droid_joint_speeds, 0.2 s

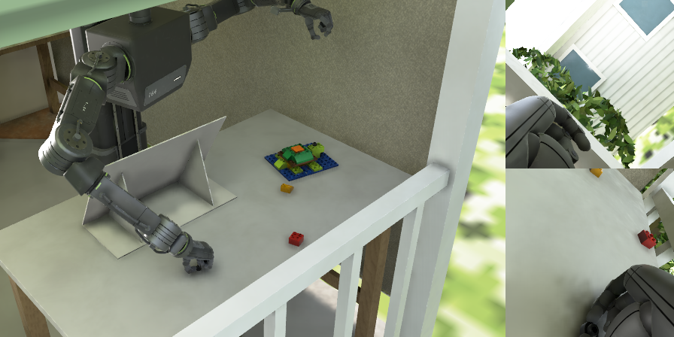R joints 75 65 -118 86 138 -30 -83, 454 -326 -2, -1 0 -100, 43 90 -1, 5, tips 14 26 90, 15 50 91, 5 37 57, -8 33 51, -18 33 46. L joints 110 98 -87 128 79 -45 23, 469 340 414, 48 -13 -87, -84 23 -50, 11, tips 14 -22 90, 14 -56 91, 5 -37 62, -8 -34 55, -18 -33 50. Torso joints 763. Base. Camera 1177 -1262 1077, -43 72 -55, 86 51 0

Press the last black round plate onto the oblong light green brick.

[0.30, 0.15, -0.12, 0.25, -0.24, -0.07, 0.31, 1.00, 0.004, 0.005, 0.001, 0.003, -0.007, 0.001, 0.000, 0.003, -0.005, 0.000, 0.002, -0.005, 0.000, 0.000, 0.000, 0.00, 0.00, 0.00, 0.00, 0.00, 0.00, 0.00, 0.86, 0.000, 0.000, 0.000, 0.000, 0.000, 0.000, 0.000, 0.000, 0.000, 0.000, 0.000, 0.000, 0.000, 0.000, 0.000, 0.001, 0.000, 0.000, 0.00]
